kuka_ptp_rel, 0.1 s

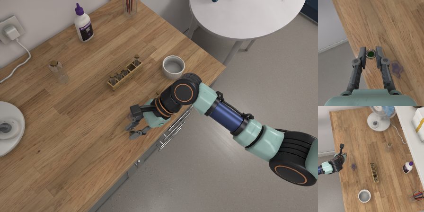R joints -8 11 85 36 -75 116, 462 196 102, 25 61 -75, 93 -37 0, 20. Torso joints 575. Base. Camera 307 341 771, 21 -36 -91, -73 -68 10

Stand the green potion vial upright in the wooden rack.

PTP_REL {A1 0.51, A2 1.34, A3 0.33, A4 0.76, A5 -3.72, A6 -2.42}
GRIP(1.1)
